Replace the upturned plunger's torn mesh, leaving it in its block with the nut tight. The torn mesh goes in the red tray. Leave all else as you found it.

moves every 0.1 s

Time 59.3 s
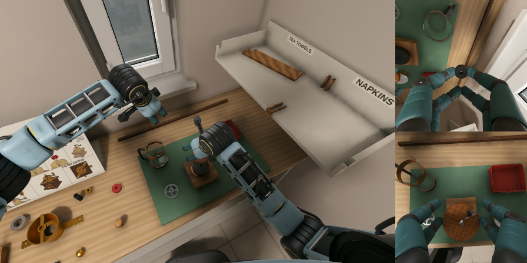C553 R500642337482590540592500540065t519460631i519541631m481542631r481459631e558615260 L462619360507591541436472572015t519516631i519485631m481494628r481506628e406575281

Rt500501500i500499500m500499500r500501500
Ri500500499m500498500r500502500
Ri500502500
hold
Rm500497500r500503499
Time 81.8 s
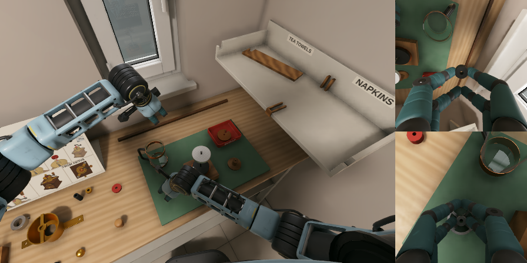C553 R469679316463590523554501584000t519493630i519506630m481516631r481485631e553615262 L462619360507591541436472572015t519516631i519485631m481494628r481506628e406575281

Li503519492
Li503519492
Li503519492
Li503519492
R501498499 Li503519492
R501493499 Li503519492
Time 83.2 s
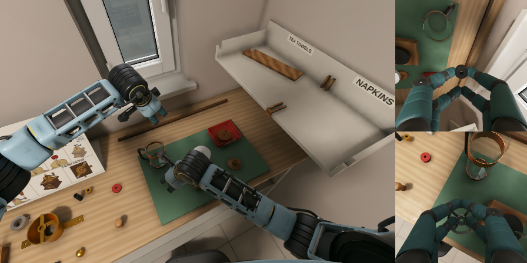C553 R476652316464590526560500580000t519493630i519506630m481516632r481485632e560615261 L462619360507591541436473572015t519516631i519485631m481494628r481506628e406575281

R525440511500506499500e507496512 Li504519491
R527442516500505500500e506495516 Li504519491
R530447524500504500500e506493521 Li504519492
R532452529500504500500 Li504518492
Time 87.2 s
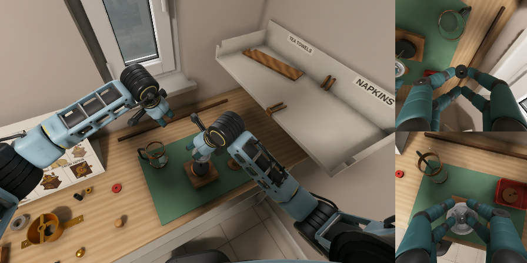C553 R499636335471589534576500565019t519482631i519517631m481519631r481481631e567612267 L469620356504593536425479562015t519516631i519485631m481494628r481506628e411576283

R516489477509501508500t500494500i500508500m500506500r500494500e530501470 L544511476487470496500i504518492
R526497464515502512500i500506500 L547512474486468496500i504518492
R532505454520502516500 L548512473485467496500i504518492
R533512451522502519500 L548512473486467495500i504518492
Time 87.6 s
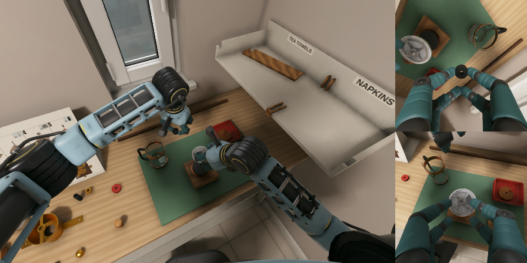C553 R506635326462580546577500564030t519477631i519523631m481523631r481477631e580612251 L481624349498597523408490538015t519516631i519485631m481494628r481506628e425578286

R528517456523501520500 L546512473486467495500i504518492
R520524468524501520500 L543512475486469495500i504518492
R512533482524501519500 L537513479488473495500i504518492
R502545499524501519500 L528514484491479496500i504518492
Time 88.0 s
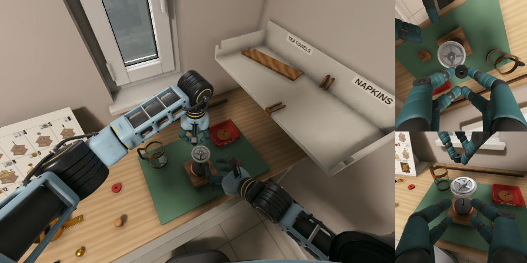C553 R512643317446552566578501562031t519477631i519524631m481524631r481476631e592602226 L497629341499600505400499501015t519516631i519485631m481494628r481506628e439580288

R495550511523500518500 L518516489494486498500i504518492
R489547518521500516500 L509516493i504518492
R487538520517500513500 L503514497i504518492
R485527520 Li504518492
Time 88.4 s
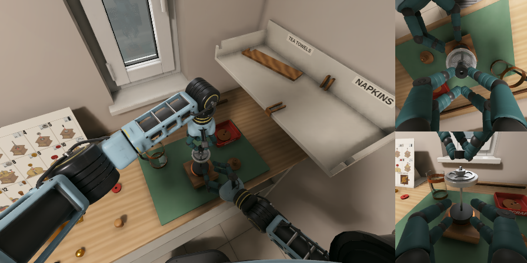C553 R510657323440526575578500562031t519477631i519524631m481524631r481476631e584607225 L501634338499600500400499491015t519516631i519485631m481494628r481506628e444581286

R483519520 Li504518492
R482512521 Li504518492
R482509520 L499500498i504518492
R484506517 Li504518492
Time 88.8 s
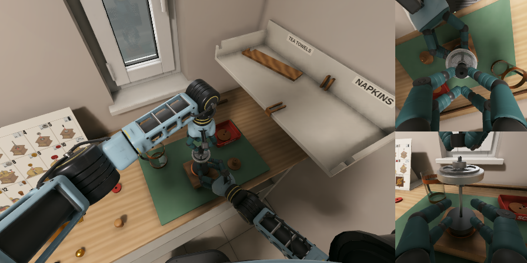C553 R505661329439523576578500562031t519477631i519524631m481524631r481476631e578612232 L501635338500600501400500492015t519516631i519485631m481494628r481506628e445582286

R488504513 Li504518492
Li504518492
Li504518492
Li504518492
Li504518492
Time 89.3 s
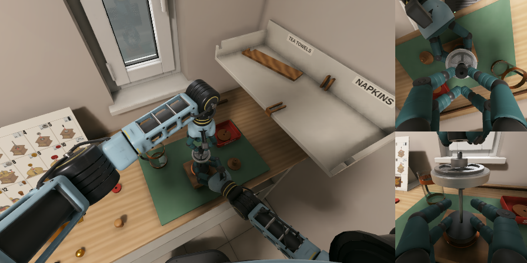C553 R502662332439523576578500562031t519477631i519524631m481524631r481476631e575614236 L501635338500600501400500492015t519516631i519485631m481494628r481506628e444582286

L499499499i504518492
Li504518492
Li504518492
R499499499 Li504518492
L498499499i504518492
Li504518492
R499500499 Li504518492
Li504518492
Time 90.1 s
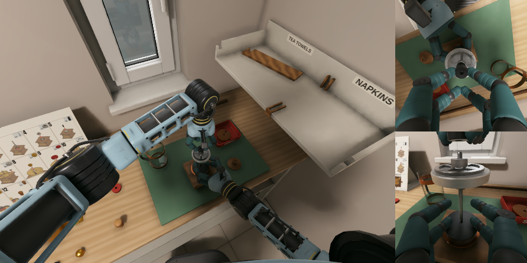C553 R502662332439523576578500562031t519477631i519524631m481524631r481476631e575614236 L500635338500600501400500492015t519516631i519485631m481494628r481506628e444582286

Li504518492
R499499499 Li504518492
Li504518492
L500501498i504518492
L500503498i504518492
L500505498i504518492
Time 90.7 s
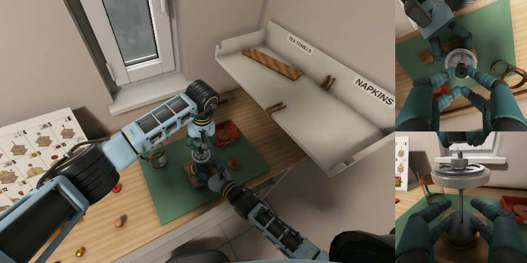C553 R502662332439523576578500562031t519477631i519524631m481524631r481476631e575614236 L501635338500600501400500492015t519516631i519485631m481494628r481506628e444582286

L500506499i504518492
L500506499i504518492
L499506499i504518492
L499504499i504518492
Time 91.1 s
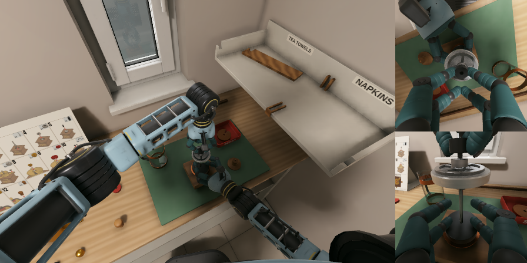C553 R502662332439523576578500562031t519477631i519524631m481524631r481476631e575614236 L501637338500600500400500492015t519516631i519485631m481494628r481506628e445582286

Li504518492
Li504518492
L499500498i504518492
Li504518492
Li504518492
R499501499 Li504518492
R499503499 Li504518492
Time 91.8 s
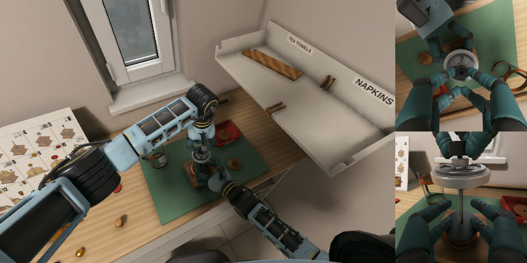C553 R502662332439523576578500562031t519477631i519524631m481524631r481476631e575614236 L501638338500600501400500492015t519516631i519485631m481494628r481506628e445583285

R499506499 Li504518492
R500508499 Li504518492
R500509499 Li504518492
R500510499 Lt499489496i504518492
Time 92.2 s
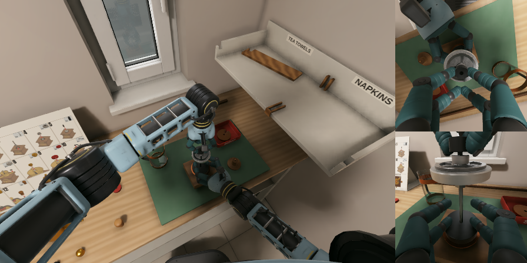C553 R501663333439522576578500563031t519477631i519524631m481524631r481476631e574614237 L501638338500600501400500492015t518516631i519485631m481494628r481506628e445583286

L499500500i504518492
Li504518492
Li504518492
Rr500501500 Li504518492
Li504518492
Li504518492
Rr500501499 Li504518492
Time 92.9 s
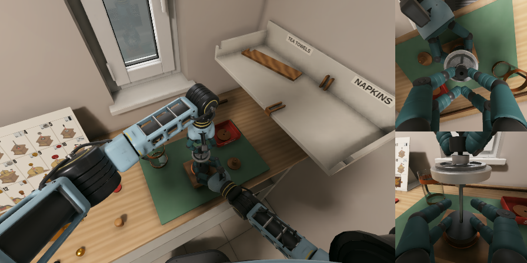C553 R501663334439521576578500563031t519477631i519524631m481524631r481476631e574614238 L501638339500600501400500492015t517516631i519485631m481494628r481506628e445583287

Li504518492
Li504518492
L501500500500511499500t501489496i504518492
Rr500502500 L503500500500526500500i504518492
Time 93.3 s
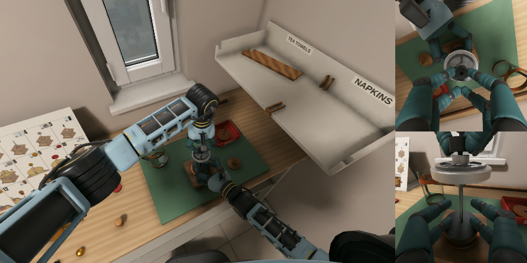C553 R501663334439521576578500562031t519477631i519524631m481523631r481475631e574614238 L501638339500600501400500494015t517516631i519485631m481494628r481506628e445582287

L506500499500546500500i503518492
L508500498499562500500i503519492
L509500495499572500500i503518492
L508500493499577500500i503518492
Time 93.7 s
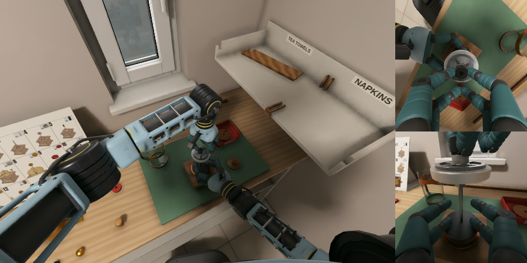C553 R501663333439521576578499562031t519477631i519524631m481523631r481475631e574614238 L503638338500600500420500560015t518516631i519485631m481494628r481506628e445580288

Rm500501501 L507500491500578500500i503518492e498496502
Rr500503501 L504500490500579500500i503518492
L502500489500579500500i503518492
L499500489499579500500i503518492
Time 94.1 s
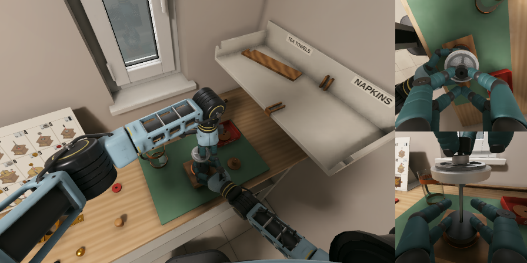C553 R501663333439521576578500563031t519477631i519524631m481524631r481476632e574614238 L505638334500600501497499600015t518516631i519485631m481494628r481506628e444579289

R500510499m500501501r500503500 L497500490499578500500i503518492
L494500491499578500500i503518492
L492500492500578500500i503518492
R500510499498500499500 L491500493500578500500i503518492
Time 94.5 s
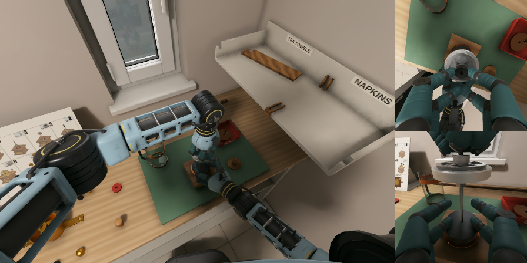C553 R501663334439521576578500563031t519477631i519524631m481524632r481477632e574614238 L504638331500600500576500565015t518516631i519485631m481494628r481506628e440576290

Rr500502499 L489500495500578500500i503518492
L488500498499578501500i503518492e488494502
L488500501499578501500i503518492
L488500503499579501500i503518492
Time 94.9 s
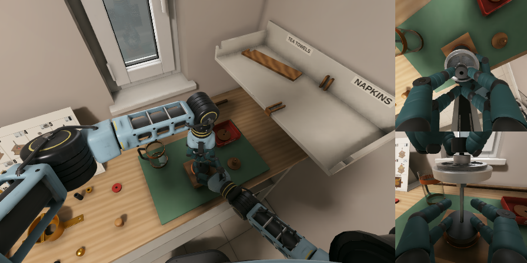C553 R501663333439521576578500563031t519477631i519524631m481524632r481477631e574614238 L501638330500600500600500494015t518516631i519485631m481494628r481506628e436574291

Rm500500499 L489500506500579500500i503518492
L490500508500579500500i503518492
L492500510499578500500i503518492
Rm500499500r500501500 L495500511499578500500i503519492
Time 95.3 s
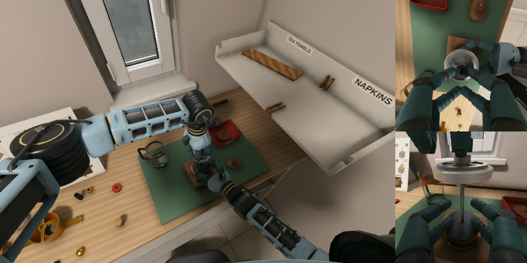C553 R501663333439521576578500563031t519477631i519524631m481525631r481477631e574614238 L497638332500600500558500418015t518516631i519485631m481494628r481506628e434571292

L497500512500578500500i503518492
L500500512500578500500i503518492
Rm500498501 L501500511500570500500i503519492
L503500508500559500500t500490497i503516493m500507497r500493497
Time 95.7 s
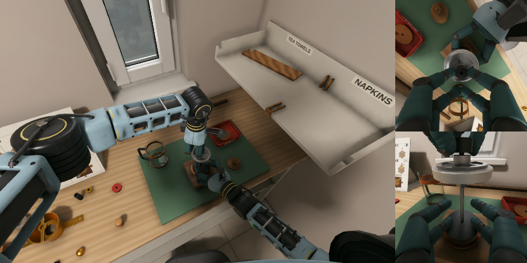C553 R501663333439521576578500563031t519477631i519524631m481525631r481477631e574614238 L497638336500600500467500406015t518516631i519485631m481494628r481506628e436568293

Rr500500501 L502500505500540500500t500496499i501507498m500503499r500497499
L501500503500522500500t500501500i500499500m500499500r500501500
Rm500498500 Lt500503500i500497500m500497500r500503500
Rr500501500 Lt500505500i500496500m500495500r500505500
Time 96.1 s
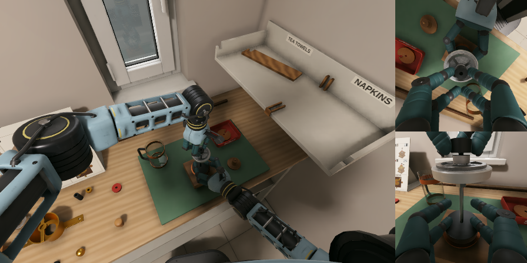C553 R501663333439521576578500563031t519477631i519524631m481524631r481476631e574614238 L497638337500600500443500418020t518518631i519482631m481492629r481508628e437567294

Lt500507499i500494499m500489501r500510501
Lt500504500m500489502r500511502
Lt500501500i500498500m500490502r500510502
L499501501500499500500
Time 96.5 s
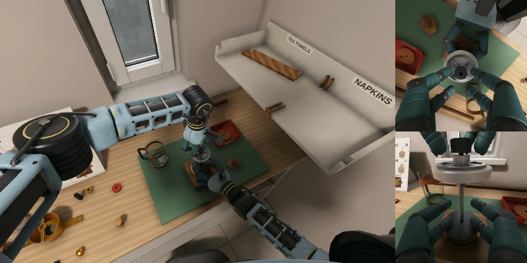C553 R501663334439521576578500563031t519477631i519524631m481524631r481476631e574614238 L497638337500600500443500418029t518523631i519477631m481481630r481519630e437567294

L498501499500486500500m500496501r500504501
L497501497500469500500
L497500493500449500500e493507498
L498500491500435500500
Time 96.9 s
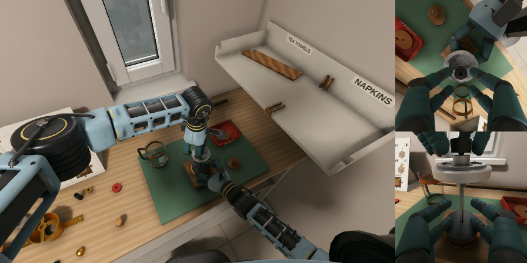C553 R501663334439521576578500563031t519477631i519524631m481524631r481476631e574614238 L497638335499600500476500403028t518522631i519478631m481479631r481521631e436567293

L499501490500426500500m500499500
L501501490500423499500
L504501490500422500500
Rm500497500 L506501491500422499500
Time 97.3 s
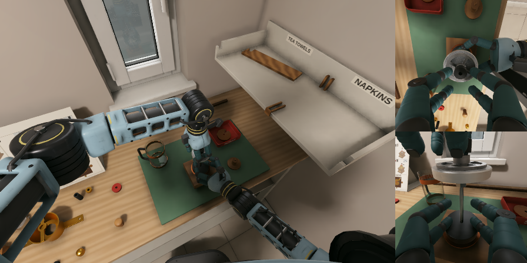C553 R501663334439521576578500563031t519477631i519524631m481524631r481476631e574614238 L497638332499600500549500413028t518522631i519478631m481478631r481521631e434570292

L508500493500421500500
Rr500500499 L509500496500421500500
L510501498500421500500
L511501500500422500500e511512495
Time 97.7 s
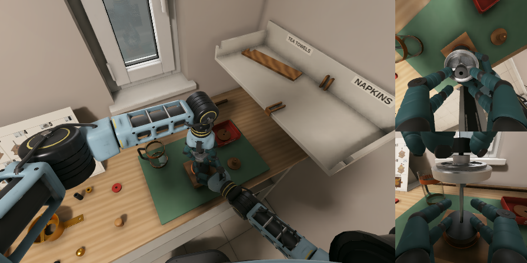C553 R501663334439521576578500563031t519477631i519524631m481524631r481476631e574614238 L500638330500600499599500484028t518522631i519478631m481478631r481521631e436573292

Rm500497499 L511501502500422500500
L510501504500422500500
Rr500501501 L508501507500422500500
L507500509501422500500
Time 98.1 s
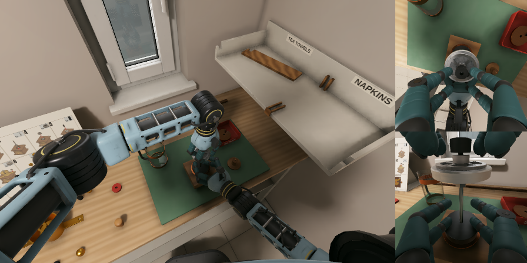C553 R501663334439521576578500562031t519477631i519524631m481524631r481476631e574614238 L504638331500600499567501574028t518522631i519478631m481478631r481521631e440576290

Rm500498500 L505500510501422500500
L503500511501421500500
L500500512500421500500
L498501512500422500500
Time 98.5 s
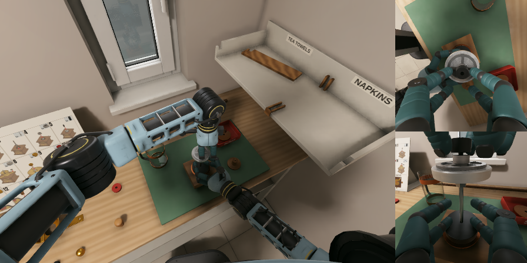C553 R501663334439521576578500563031t519477631i519524631m481524631r481476631e574614238 L505638334500600500495500600028t518522631i519478631m481478631r481521631e444578289

L495501511500422500500e507508496
L493501510501422500500e503509495
Rr500501500 L491501508501422500500e501510495
L489500506501422500500e499509496
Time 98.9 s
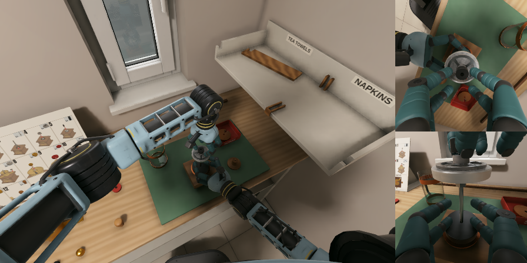C553 R501663334439521576578500563031t519477631i519524631m481524631r481476631e574614238 L503638338500600500413500550028t518522631i519478631m481478631r481521631e446580288

L489500504500428500500e498509495
Rm500497500 L490501502500436500500
L493501501500455500500
L496501501500475500500
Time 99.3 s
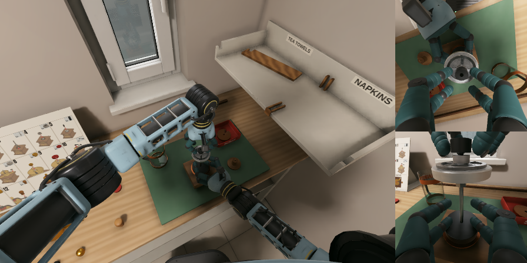C553 R501663334439521576578500563031t519477631i519524631m481524631r481476631e574614238 L500638339500600500401500485028t518522631i519478631m481478631r481521631e445583286

hold
hold
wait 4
L499501502
L499502502
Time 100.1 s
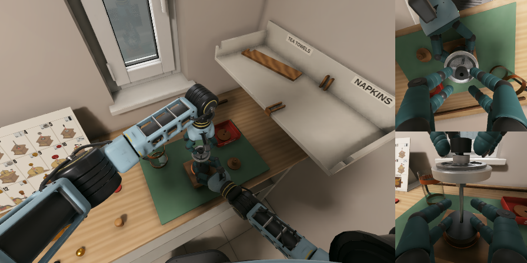C553 R501663334439521576578500563031t519477631i519524631m481524631r481476631e574614238 L500638339500600500402500481028t518522631i519478631m481478631r481521631e445583286

hold
hold
Rm500497499
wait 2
L499500502
L499499503t500494500i500506500m500506500r500495500
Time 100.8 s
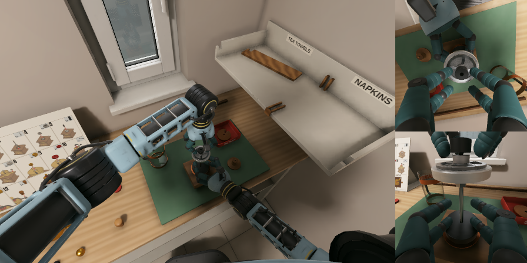C553 R501663334439521576578500563031t519477631i519524631m481524631r481476631e574614238 L500639339500600500402500481028t518522631i519478631m481478631r481521631e445583286

Lt500497500i500502500m500502500r500499500
L499499502t500495498i500508498m500508498r500493498
Rm500496500 Lt500495500i500505500m500505500r500496500
Lt500499500i500505500
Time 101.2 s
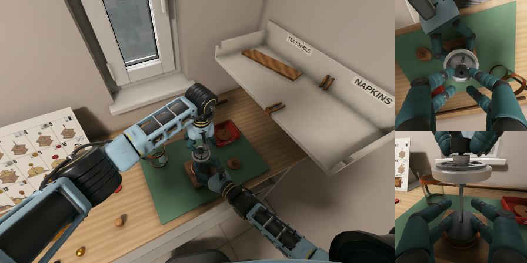C553 R501663334439521576578500563031t519477631i519524631m481524631r481476631e574614238 L500638339500600500402500481018t518518631i519483631m481484630r481517630e445583286

Lt500501501i500499501m500503501r500498501
Lm500504501r500497501
Lr500496500
Lt500496499i500506498m500503499r500497499
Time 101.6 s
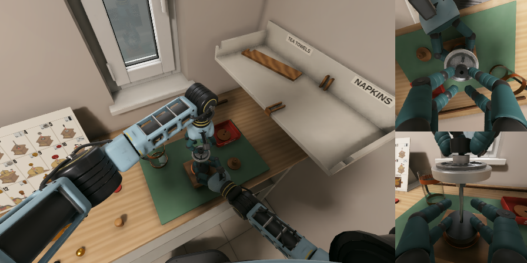C553 R501663334439521576578500563031t519477631i519524631m481524631r481476631e574614238 L500638340500600500402500481020t518519632i519483632m481488631r481514631e445583286

Lt500491497i500513496m500509496r500491496
Lt500487496i500519493m500514493r500486494
Lt500488495r500487494
L499500501500502500500i500518493
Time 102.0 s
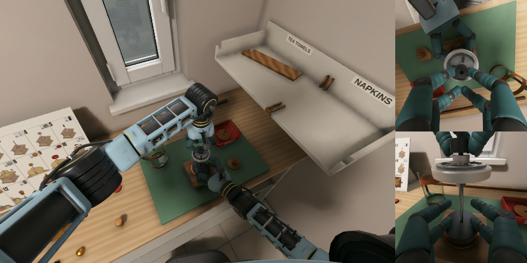C553 R501663334439521576578500563031t519477631i519524631m481524631r481476631e574614238 L500638340500600500402500481015t518516631i519485631m481495628r481506628e445583286

L502500501500517500500
L505500501500535500500t500489496
L508500500500554500500
L510500498500567500500
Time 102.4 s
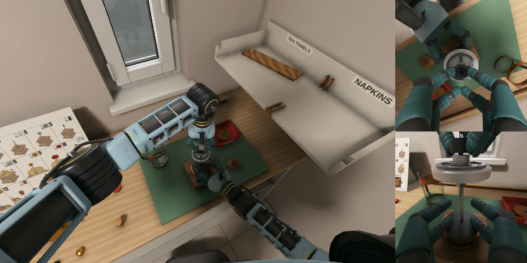C553 R501663334439521576578500563031t519477631i519524631m481524631r481476631e574614238 L501638340500600501400500503015t518516631i519485631m481495628r481506628e446581287

L510500496500574500500
L509500494499577500500
L507500492499578500500
L505500490499579500500
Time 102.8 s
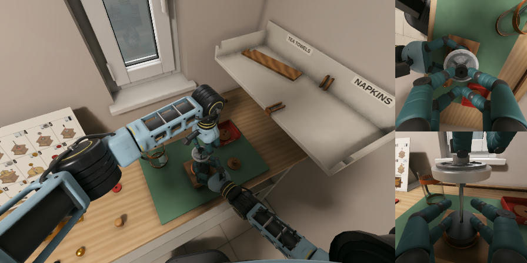C553 R501663334439521576578500563031t519477631i519524631m481524631r481476631e574614238 L505638337500600500444500583015t518516631i519485631m481495628r481506628e446578289

L502500489500579500500
Rr500502500 L500500488500579500500e490498502
L497501489500578500500e488498502
L494500489499578500500e487497502
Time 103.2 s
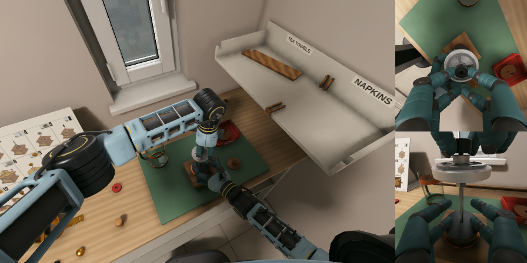C553 R501663334439521576578500563031t519477631i519524631m481524631r481476631e574614238 L505638334500600500518500598015t518516631i519485631m481495628r481506628e443577290

Rm500496499 L492500491499578500500e486495503
L490500493500578500500
L489501495500578500500
L487500498500579500500
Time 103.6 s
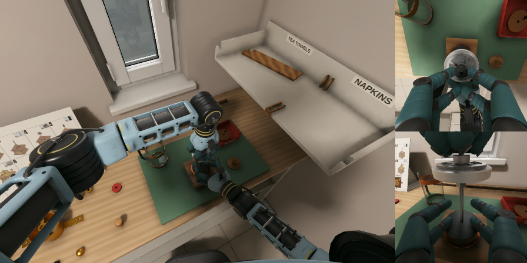C553 R501663334439521576578500563031t519477631i519524631m481524631r481476631e574614238 L503638330500600500592500538015t518516631i519485631m481495628r481506628e438575291

L487500501500579500500
L487500503499579500500
Rr500501500 L488500506499578500500
L489500508499578500500
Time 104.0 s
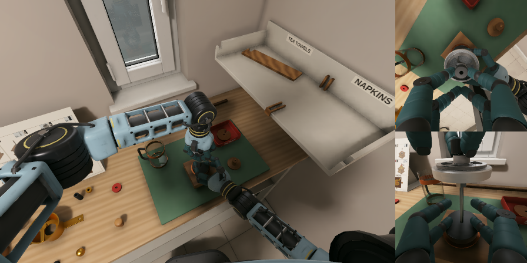C553 R501663334439521576578500563031t519477631i519524631m481524631r481477631e574614238 L499638331500600499588500452015t518516631i519485631m481495628r481506628e434572292

L491500511500578500500
L493501512500578500500
L496500513500579500500
L499500513500578500500
